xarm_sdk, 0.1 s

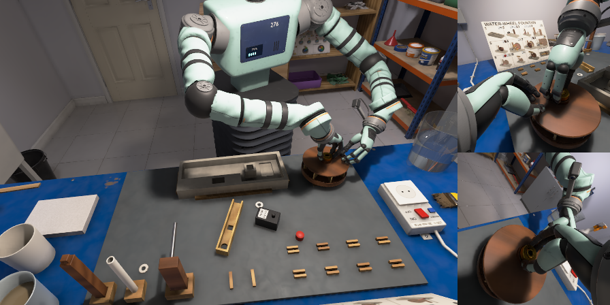R 462 24 99, 0 -1 -100, 4 100 -1, 27, tips 12 19 104, 18 59 105, 3 58 104. L 486 73 96, -27 -62 -74, -88 47 -7, 16, tips 13 -25 105, 18 -54 106, 3 -54 105. Base. Camera 887 -469 650, -71 27 -66, 41 91 -7
right.set_servo_cartesian([462.5, 24.1, 98.7, -179.5, 0.0, 177.8])
right.set_gripper_position(287)
right.move_thumb(12.1, 18.8, 104.1)
right.move_index(18.5, 59.1, 105.1)
right.move_middle(3.3, 58.2, 104.4)
left.set_servo_cartesian([486.2, 72.7, 96.1, -174.9, -42.0, -121.2])
left.set_gripper_position(170)
left.move_thumb(12.7, -25.0, 104.8)
left.move_index(17.9, -53.7, 105.6)
left.move_middle(3.4, -53.8, 105.3)
base.move(0.0, 0.0, 0.0)

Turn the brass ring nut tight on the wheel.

right.set_servo_cartesian([461.8, 24.5, 98.6, -179.5, 0.0, 155.2])
right.set_gripper_position(114)
right.move_thumb(16.1, 50.2, 92.1)
right.move_index(17.4, 37.1, 97.2)
right.move_middle(4.2, 48.6, 100.8)
left.set_servo_cartesian([485.3, 72.9, 91.6, -175.7, -41.9, -120.8])
left.set_gripper_position(186)
left.move_thumb(12.8, -25.0, 104.0)
left.move_index(17.8, -53.6, 105.0)
left.move_middle(2.6, -56.4, 106.7)
base.move(0.0, -0.1, 0.0)
